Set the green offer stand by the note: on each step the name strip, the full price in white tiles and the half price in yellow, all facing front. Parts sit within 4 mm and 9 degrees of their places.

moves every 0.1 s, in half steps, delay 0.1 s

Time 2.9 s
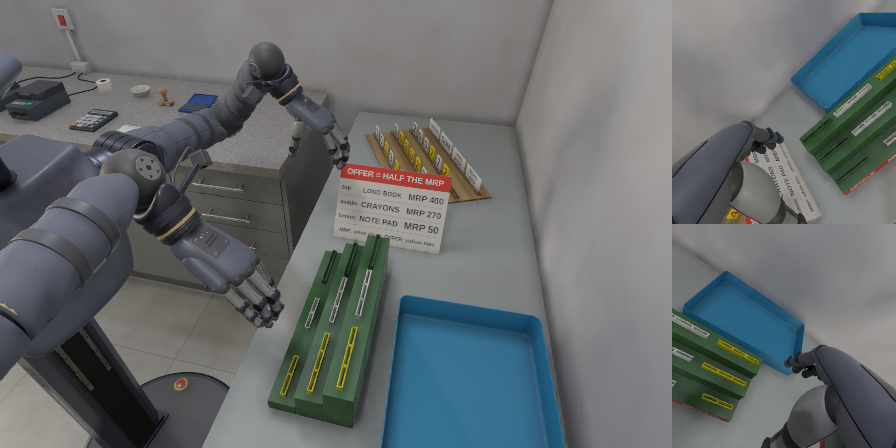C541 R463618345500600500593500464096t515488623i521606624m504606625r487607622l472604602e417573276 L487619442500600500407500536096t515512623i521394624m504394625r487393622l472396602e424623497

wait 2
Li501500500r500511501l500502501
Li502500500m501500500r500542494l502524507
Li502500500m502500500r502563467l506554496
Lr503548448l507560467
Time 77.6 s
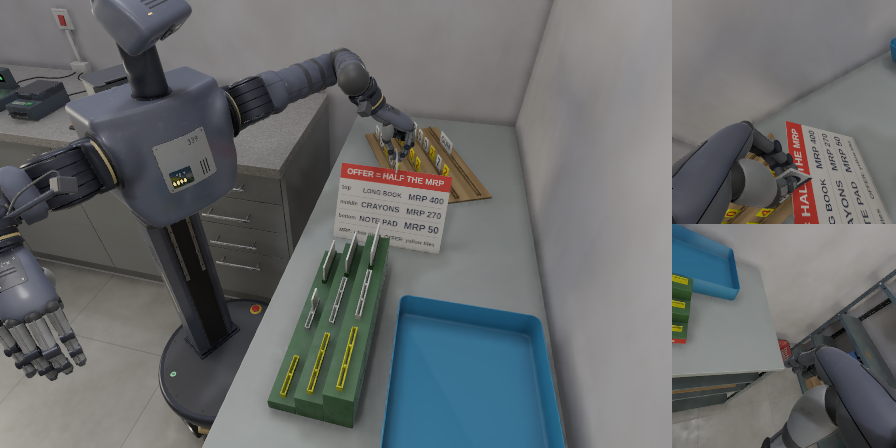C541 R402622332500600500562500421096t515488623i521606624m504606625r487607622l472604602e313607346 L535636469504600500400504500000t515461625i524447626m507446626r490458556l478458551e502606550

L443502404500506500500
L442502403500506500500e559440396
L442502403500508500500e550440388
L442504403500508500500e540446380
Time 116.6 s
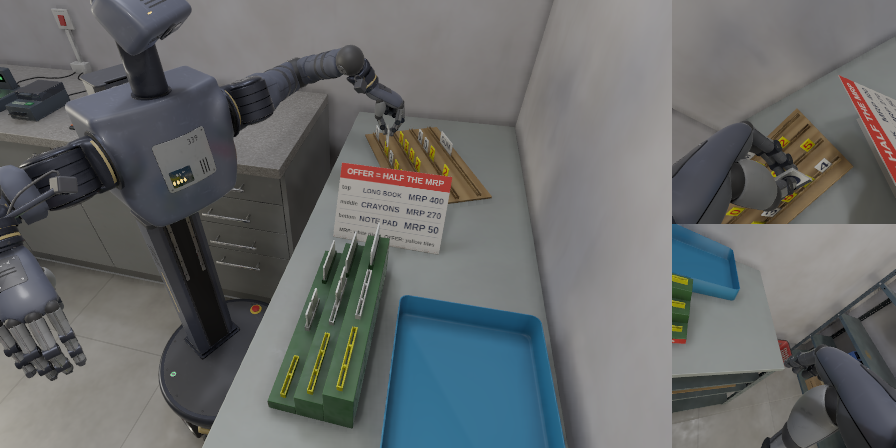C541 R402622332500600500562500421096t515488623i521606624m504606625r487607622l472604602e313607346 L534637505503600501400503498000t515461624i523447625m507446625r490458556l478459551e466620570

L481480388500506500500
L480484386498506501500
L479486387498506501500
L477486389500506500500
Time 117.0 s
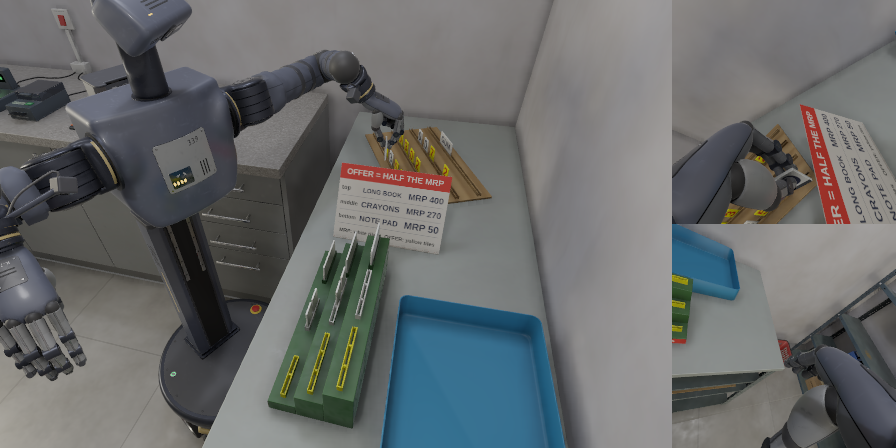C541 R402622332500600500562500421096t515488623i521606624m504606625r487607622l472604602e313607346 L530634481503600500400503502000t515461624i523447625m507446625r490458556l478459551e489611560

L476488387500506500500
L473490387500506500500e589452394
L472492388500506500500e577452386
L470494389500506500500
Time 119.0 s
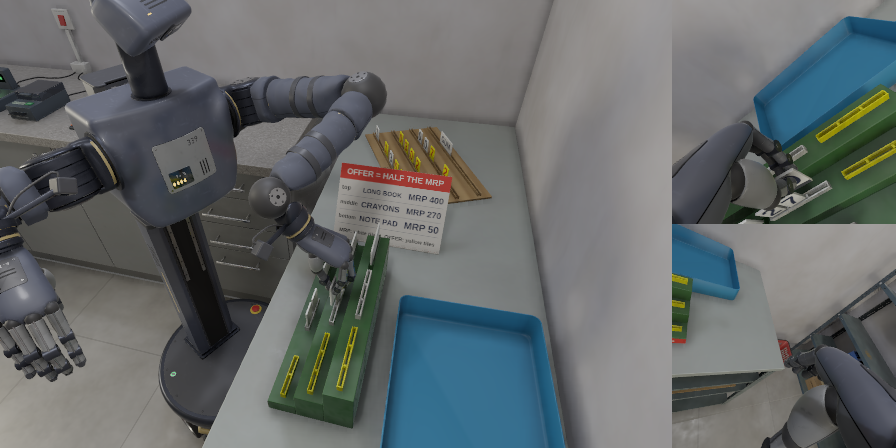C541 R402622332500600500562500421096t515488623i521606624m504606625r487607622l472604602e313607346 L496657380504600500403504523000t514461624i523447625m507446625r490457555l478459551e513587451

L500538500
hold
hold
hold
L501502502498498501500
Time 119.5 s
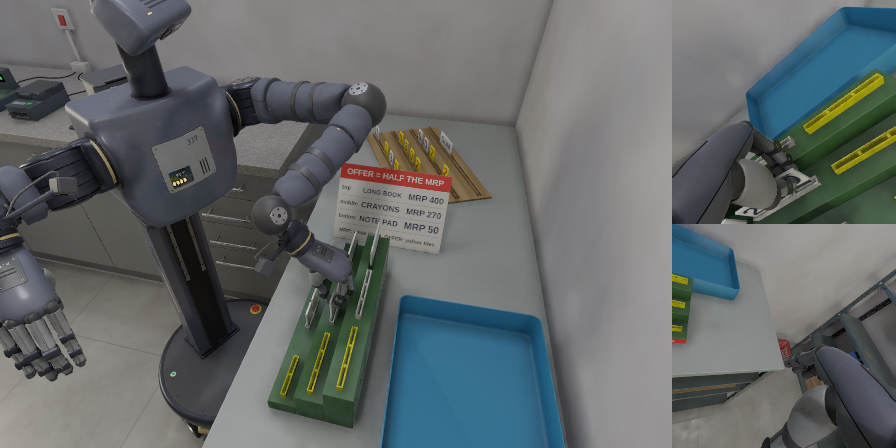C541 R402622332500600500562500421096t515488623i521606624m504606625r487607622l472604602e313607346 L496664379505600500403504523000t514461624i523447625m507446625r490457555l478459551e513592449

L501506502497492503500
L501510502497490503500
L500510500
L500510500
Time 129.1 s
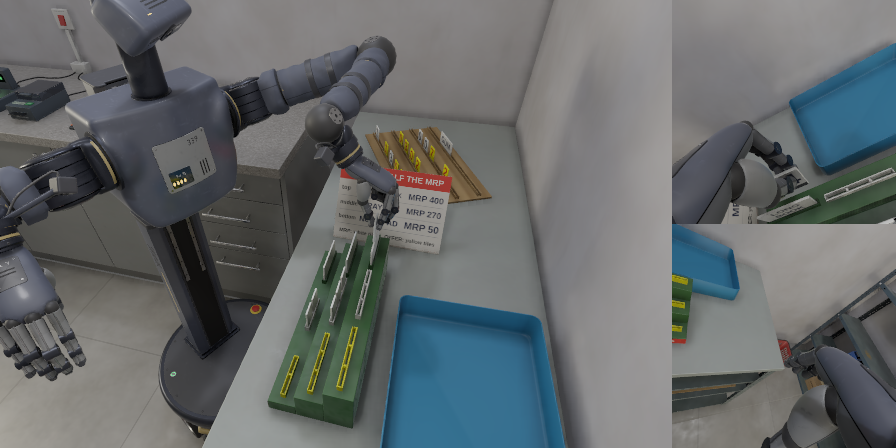C541 R402622332500600500562500421096t515488623i521606624m504606625r487607622l472604602e313607346 L517636404500598482402504517000t515460624i524447626m506446625r490458556l478458551e523583495

L488588463500508500500e508536454
L494580484e509538477
L497554497e505528488
hold
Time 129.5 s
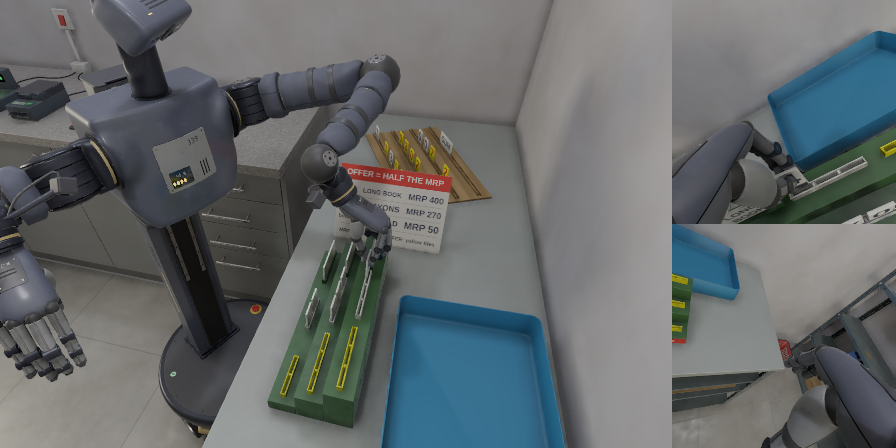C541 R402622332500600500562500421096t515488623i521606624m504606625r487607622l472604602e313607346 L515653396499598482402503521000t515460624i524447626m506446625r490458556l478458551e524589483

L500504503
hold
hold
L501502502497498500500
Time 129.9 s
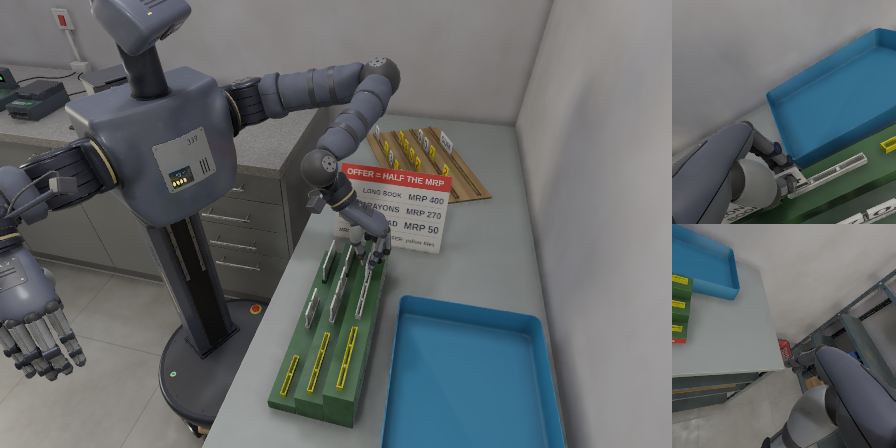C541 R402622332500600500562500421096t515488623i521606624m504606625r487607622l472604602e313607346 L515654397500598482402504521000t515460624i524447626m506446625r490458556l478458551e524591483

L501504504493496498500
L500506506493494498500
L500508503
L500512500
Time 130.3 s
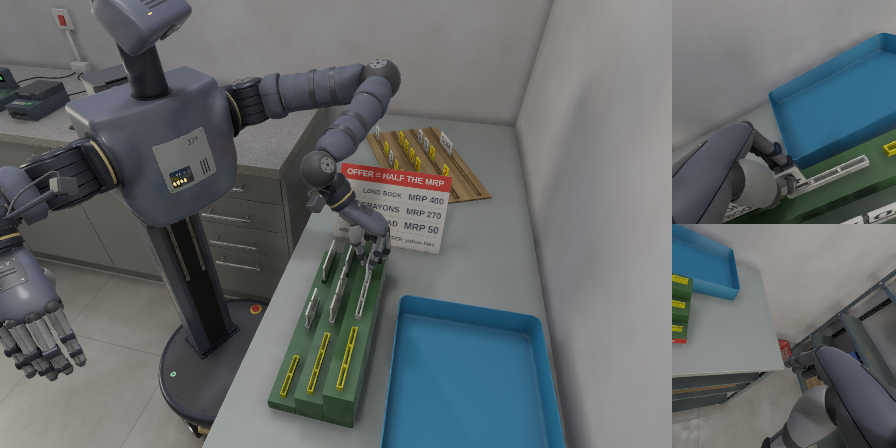C541 R402622332500600500562500421096t515488623i521606624m504606625r487607622l472604602e313607346 L515655397501597478402505518000t515460624i524447626m506446625r490458556l478458551e525592483

L500512500
L500512500
L500512500
L500510500
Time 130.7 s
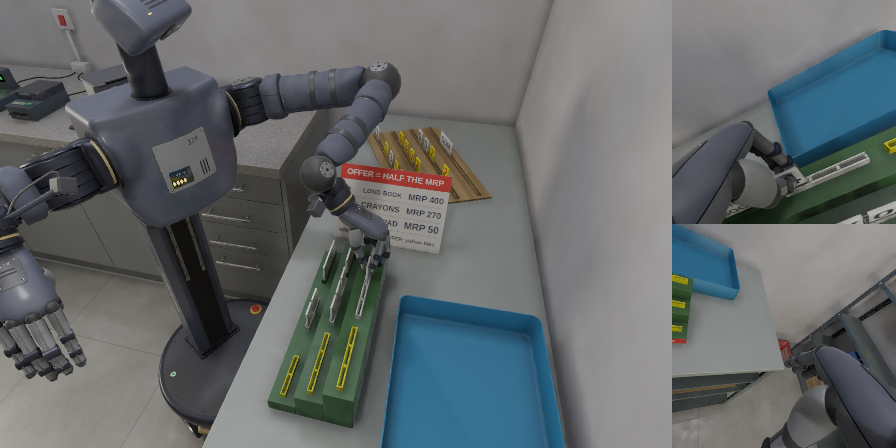C541 R402622332500600500562500421096t515488623i521606624m504606625r487607622l472604602e313607346 L515658397501598478402505518000t515460624i524447626m506446625r490458556l478458551e525594483

hold
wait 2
Lt501492497i499505498m500504498
L501502502t500499500i500501500m500501500
Lt500501500i500498500m500499500
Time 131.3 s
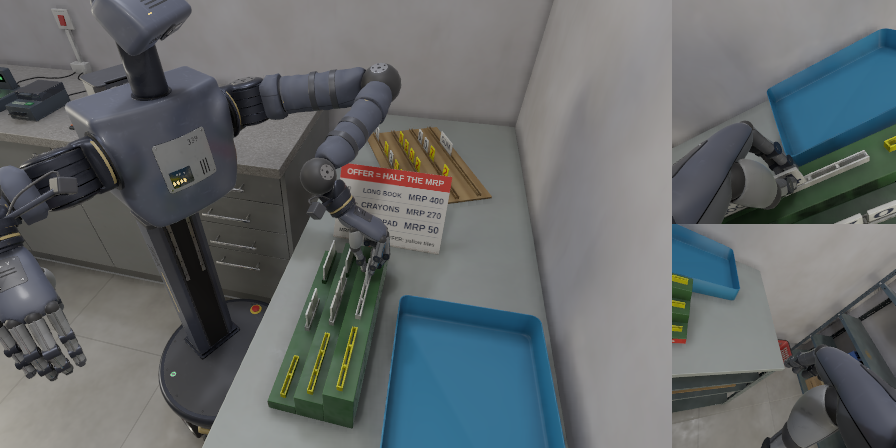C541 R402622332500600500562500421096t515488623i521606624m504606625r487607622l472604602e313607346 L515659397501597478402505518000t515461625i524447626m506446625r490458556l478458551e525594483

Lt500502500i500496500m500497500
Lt500503500i500494501m500496500
L500502500t500506500i499490500m500493500r500501502l500501501
Li500493500m500495500r500501504l500501503
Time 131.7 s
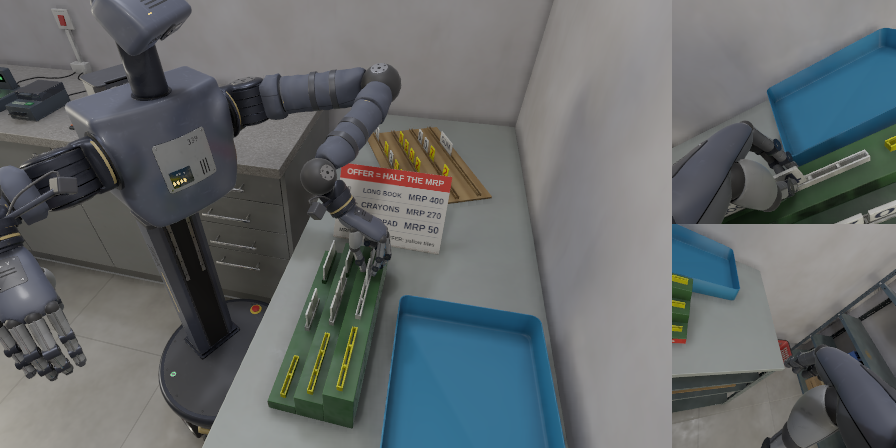C541 R402622332500600500562500421096t515488623i521606624m504606625r487607622l472604602e313607346 L515659397501598478402505518007t515464625i524441627m506442625r490458556l478458551e525595483

Li500497499r500502507l501502506
Li500501499r500501506
L500484500l500500502
L500458500r500500502l500500502e496474508
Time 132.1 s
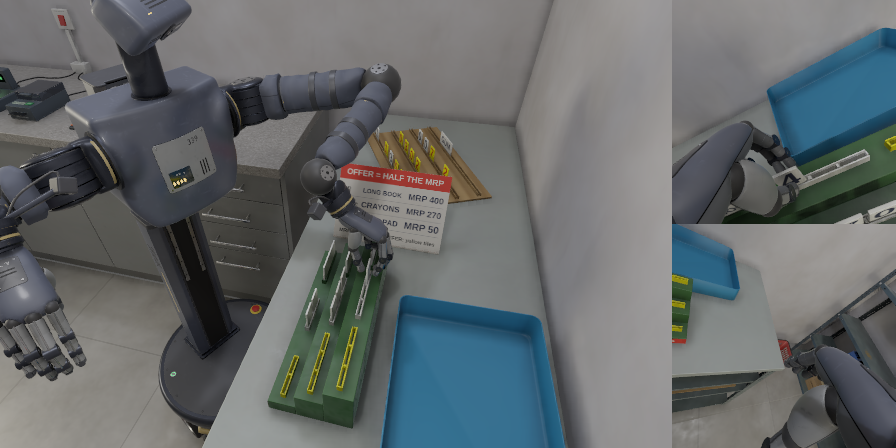C541 R402622332500600500562500421096t515488623i521606624m504606625r487607622l472604602e313607346 L515659397501598478402505518015t515468625i523438626m506438625r490460563l479461556e525595483

L501428504r500500502e492460512
L502404509503496500500r500500502e491454518
L508400525503494500500l500500502e490450535
L517410548503494500500
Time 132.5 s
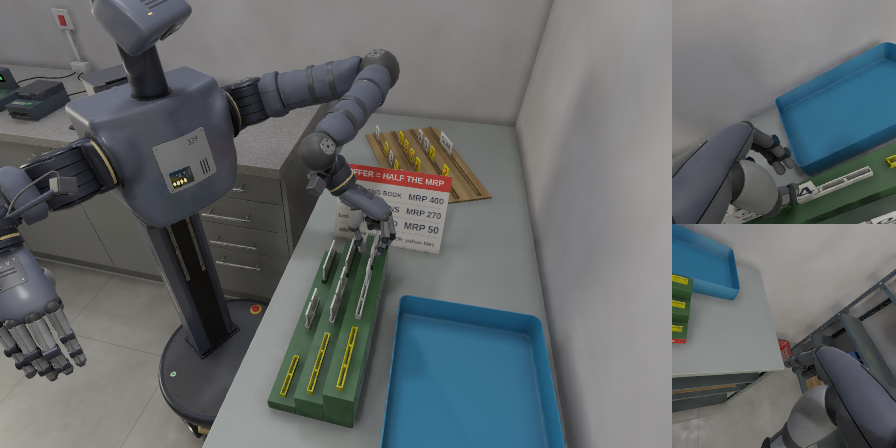C541 R402622332500600500562500421096t515488623i521606624m504606625r487607622l472604602e313607346 L516643399501598479401505516015t515468625i523438626m506438625r490460565l478461558e524588485

L528436573504494502500l501500501
L534472594504494502500
L538498604504494502500
L539510606506494500500
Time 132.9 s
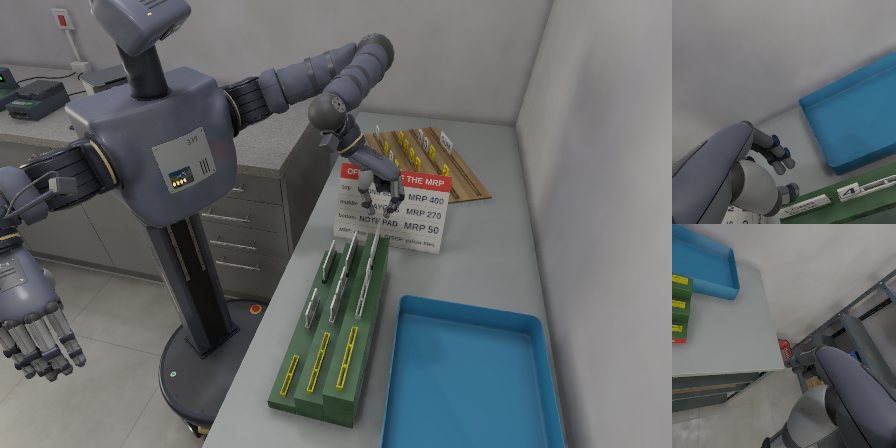C541 R402622332500600500562500421096t515488623i521606624m504606625r487607622l472604602e313607346 L522632415502598481401504512015t515468625i523438626m506438625r490460566l479461559e522584501

L539512606e473534611
L536512605503494500500
L536512605503494500500
L538514604506494500500
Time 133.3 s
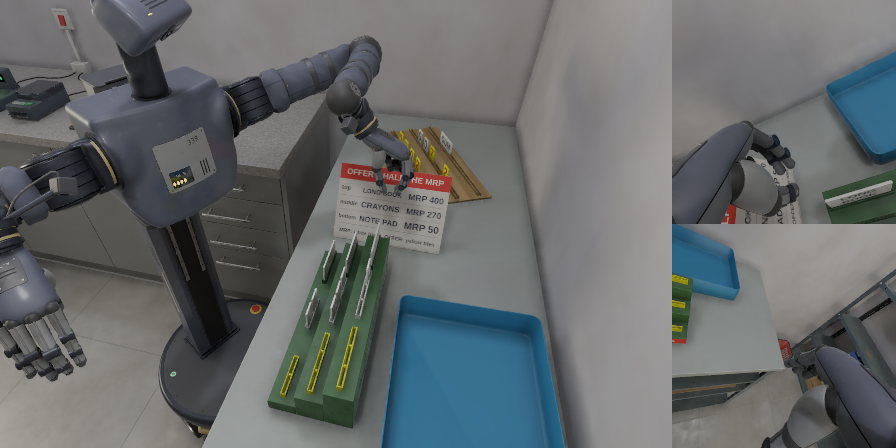C541 R402622332500600500562500421096t515488623i521606624m504606625r487607622l472604602e313607346 L530635438502599483400503508015t515468625i523438626m506438625r490460566l479461559e517592525

L538516604506494500500
L538518604506494500500
L538518604506494500500
L536520605503494500500
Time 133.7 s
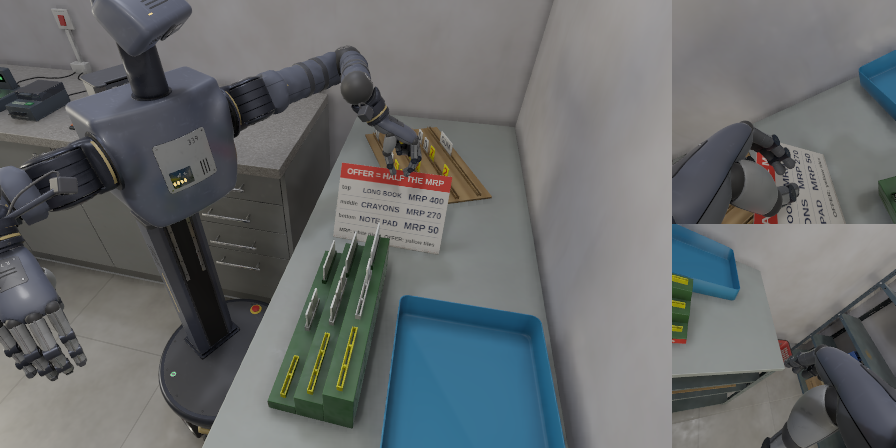C541 R402622332500600500562500421096t515488623i521606624m504606625r487607622l472604602e313607346 L538638460502599487400503504015t515468625i523438626m506438625r490460566l479461559e506604546

L536520605503494500500
L538520604504494499500e429552549
L538522601506492500500e437550537
L538524601
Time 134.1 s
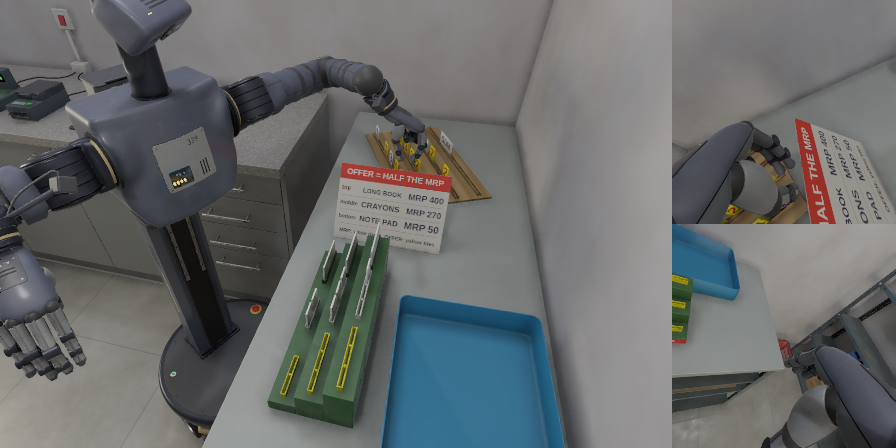C541 R402622332500600500562500421096t515488623i521606624m504606625r487607622l472604602e313607346 L546643483502599489400502500015t515468625i523438626m506438625r490460566l479461559e490615559

L536526603504494502500
L535526604504494499500
L536526603504494499500e452526517
L536528603503492500500e458526512
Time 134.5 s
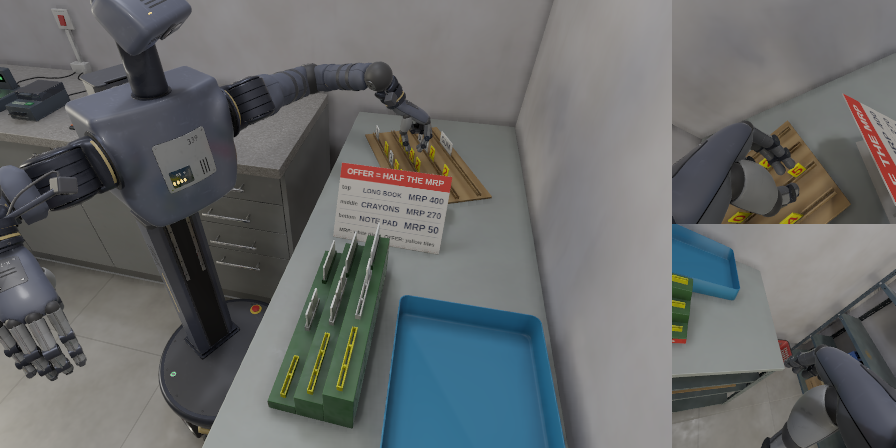C541 R402622332500600500562500421096t515488623i521606624m504606625r487607622l472604602e313607346 L554648505502600492400502496015t515468625i523438626m506438625r490460566l479461559e477622565

L538528601503492500500e468516509
L537530600504494499500e472508508
L535532601506494500500e478508505
L535532601506494500500e483506504
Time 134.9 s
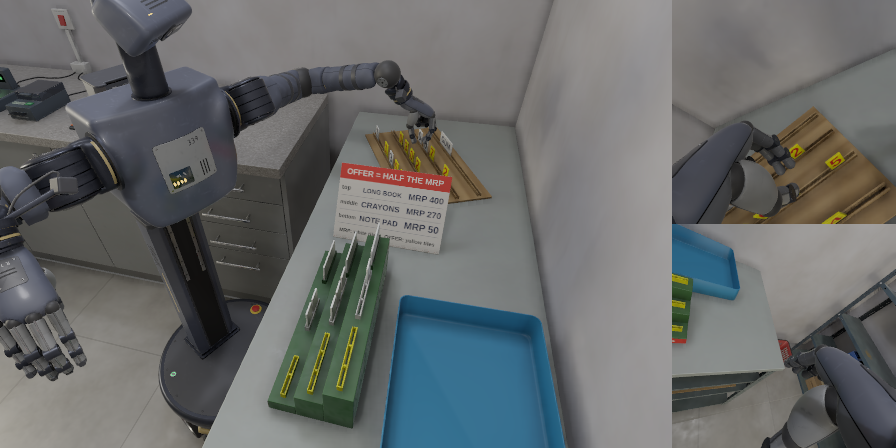C541 R402622332500600500562500421096t515488623i521606624m504606625r487607622l472604602e313607346 L562654526502600494400501491015t515468625i523438626m506438625r490460566l479461559e470626567

L535534601504494499500e493506501
L537536600504494499500e497504500
L537536600504494499500e504500499
L535536598504494499500e513498497
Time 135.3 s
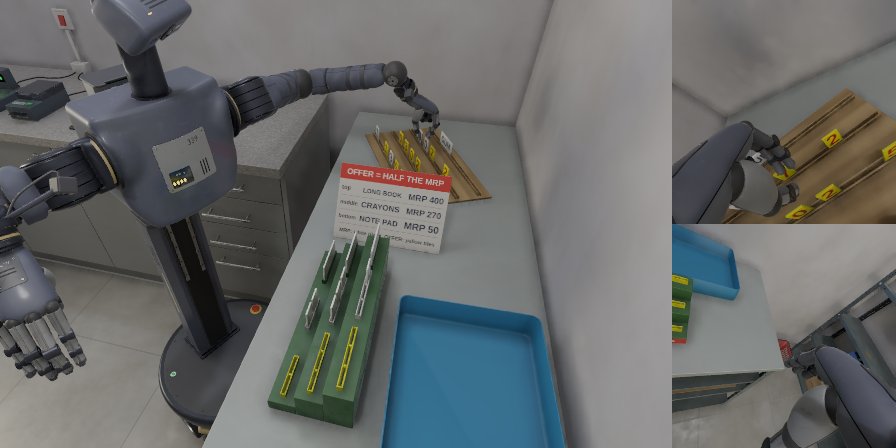C541 R402622332500600500562500421096t515488623i521606624m504606625r487607622l472604602e313607346 L570662548502600497401501487015t515468625i523438626m506438625r490460566l479461559e468627568

L535538598504494499500e519498495
L536538595503494500500e526496491
L530540582503494500500
L522542557
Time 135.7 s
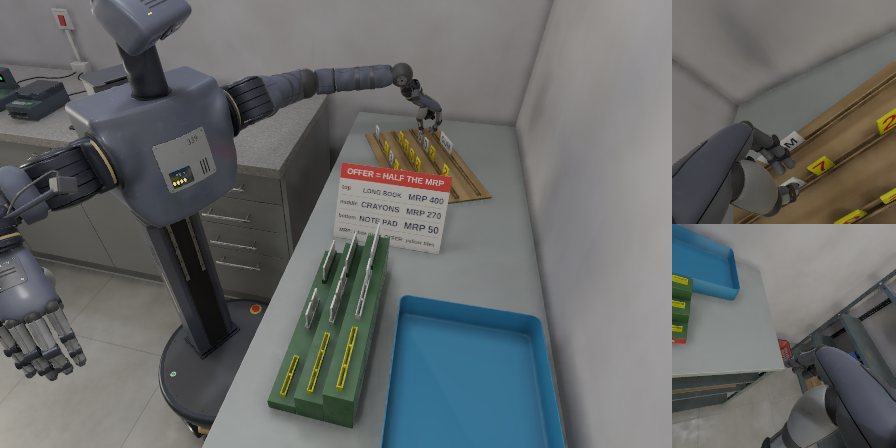C541 R402622332500600500562500421096t515488623i521606624m504606625r487607622l472604602e313607346 L577670569501600499401501483015t515468625i523438626m506438625r490460566l479461559e472627566

L513534534
L506514513
L501502502
hold
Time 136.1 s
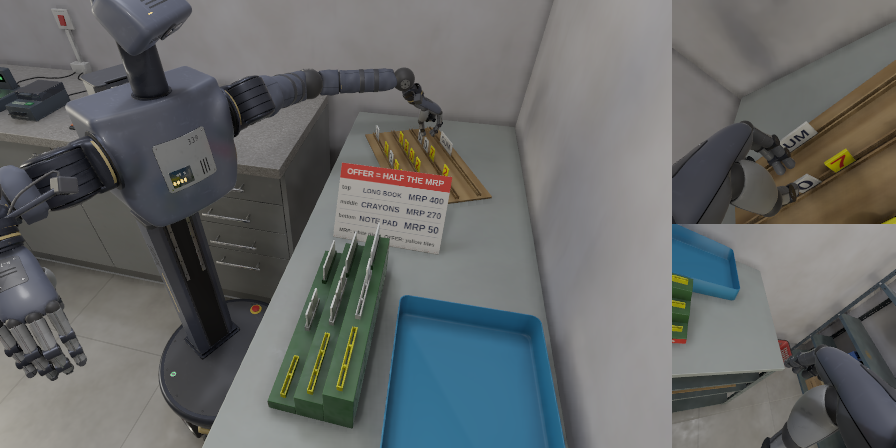C541 R402622332500600500562500421096t515488623i521606624m504606625r487607622l472604602e313607346 L580676575501600500402501482015t515468625i523438626m506438625r490460566l479461559e475626565

hold
hold
L500518500502498499500
L499536498
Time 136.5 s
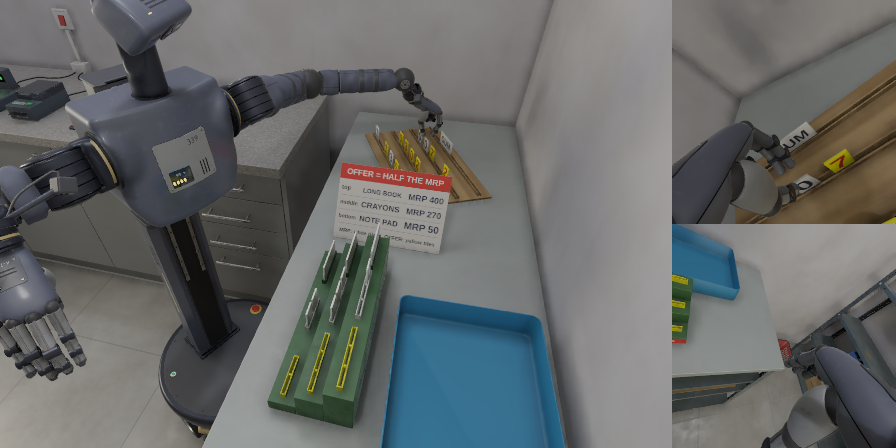C541 R402622332500600500562500421096t515488623i521606624m504606625r487607622l472604602e313607346 L580676575502600500402501482015t515468625i523438626m506438625r490460566l479461559e475626565

L499542498
L500536500t500494500i500505500m500505500
L500524500i500506500
L500510500t500493500i500506500m500506500
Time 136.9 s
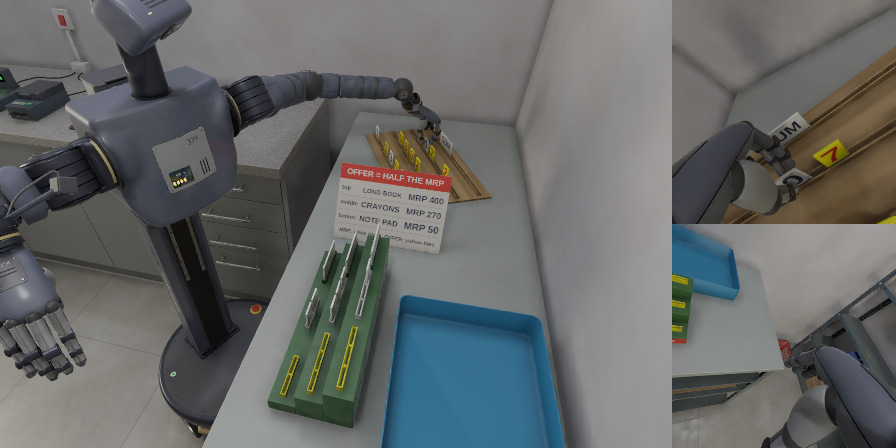C541 R402622332500600500562500421096t515488623i521606624m504606625r487607622l472604602e313607346 L579684575502600501402502481010t515466625i523441626m506440626r490460566l479461559e475628565

Lt500494500i500506500m500506500
Lt500494500i500506500m500506500
Lt501495499i500503499m500501499
Lt501489496i499504497m499503497r500500499l500500499
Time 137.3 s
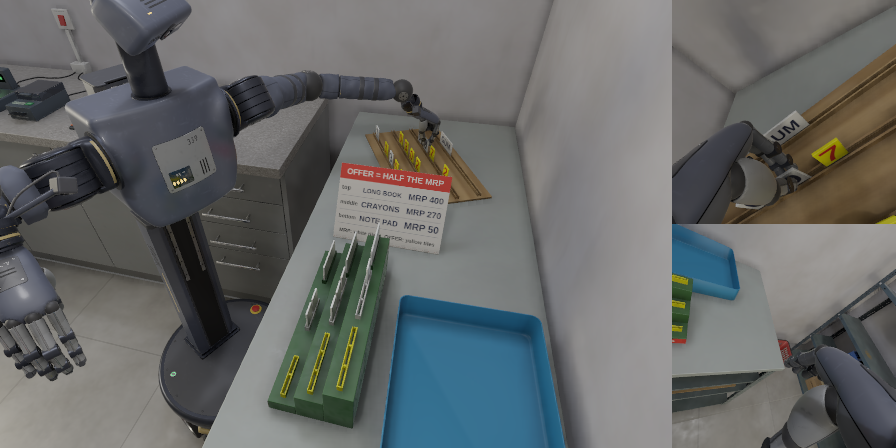C541 R402622332500600500562500421096t515488623i521606624m504606625r487607622l472604602e313607346 L579685575502600501402502481001t515462626i524446627m507446626r490460566l479461559e475628565

Lt502484493i498506496m499505496r500500497l500500497
Lt502484494i498508497m499507497
L500490500m500507497r500500497l501500497
L500472500r500500497e498502501
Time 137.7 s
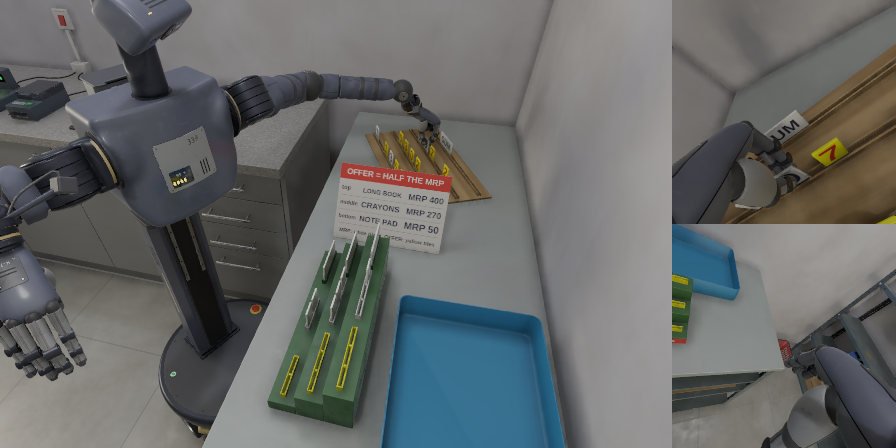C541 R402622332500600500562500421096t515488623i521606624m504606625r487607622l472604602e313607346 L579685575502600501402502481000t515459624i524445626m506445625r490460563l479461557e475628565

L495452488r500500497l500499498
L487432466500502500500r500500497l500500498
L480426441500504500500
L473434421500506500500r500499497l500499498e476496509
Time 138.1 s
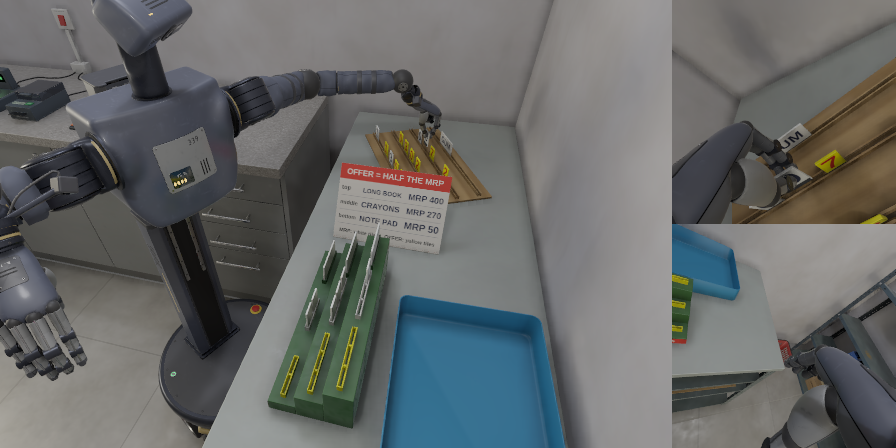C541 R402622332500600500562500421096t515488623i521606624m504606625r487607622l472604602e313607346 L578673571502600501402502482000t515460625i524446626m507445625r491460559l479460554e473627566

L468446409500506500500e480502507
L467452405500506500500e485500504
L466456403498506501500r499499499l500499499e494498502
L466456400498506501500e498498501
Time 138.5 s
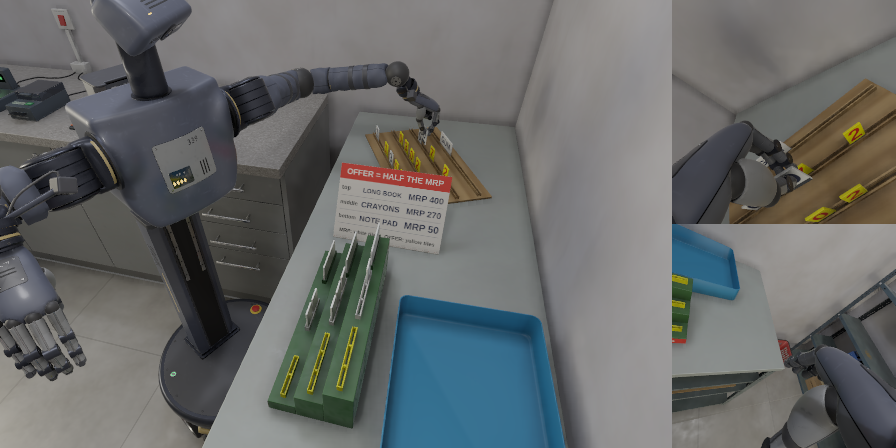C541 R402622332500600500562500421096t515488623i521606624m504606625r487607622l472604602e313607346 L571662551503600501401503486000t515460625i524446626m507445625r490459557l479459552e469627568

L466458400498506501500e507494499
L466458400500506500500r500499499l500500499e516488497
L465460399500508500500e522488495
L465462399e528490492
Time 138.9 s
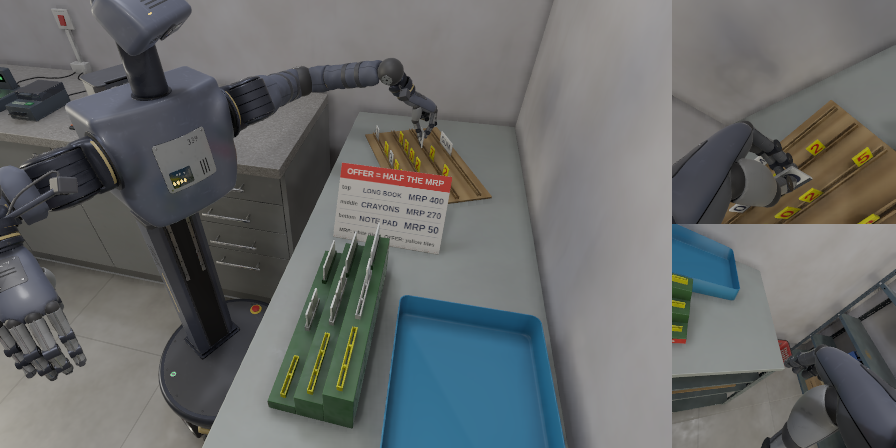C541 R402622332500600500562500421096t515488623i521606624m504606625r487607622l472604602e313607346 L564653531503600501401503490000t515460625i524446626m507445625r490458556l478458551e469625568

L465460399498506501500e538482489
L465462399500506503500e544482487
L465466399500508503500
L466466398
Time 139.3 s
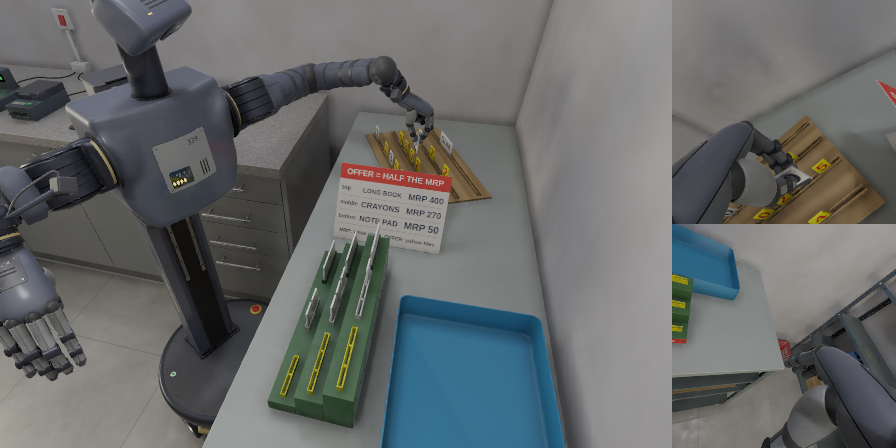C541 R402622332500600500562500421096t515488623i521606624m504606625r487607622l472604602e313607346 L556645509503600501400503495000t515460625i524446626m507445625r490458556l478458551e477622565

L465468399500506500500
L465468399500506500500
L464470397498506501500
L464472397498506501500
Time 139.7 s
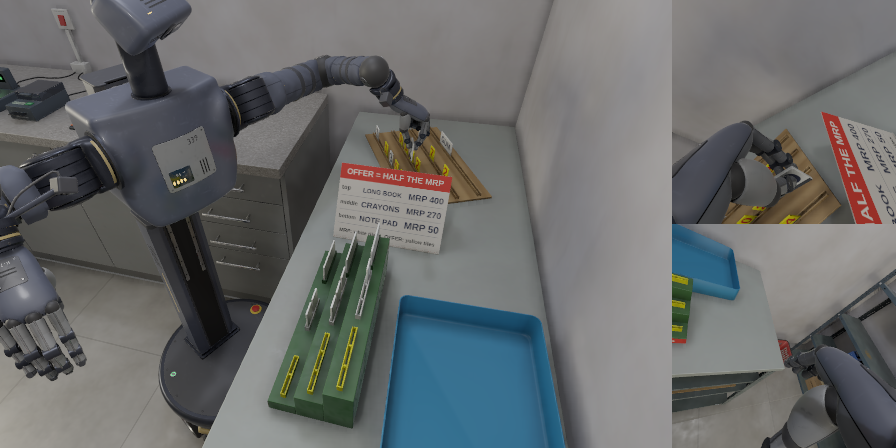C541 R402622332500600500562500421096t515488623i521606624m504606625r487607622l472604602e313607346 L548638488503600501400503499000t515460625i524446626m507445625r490458556l478458551e489615560

L464474397500506500500
L465474396500506500500
L464476395500506500500
L464480395500506500500e561442417
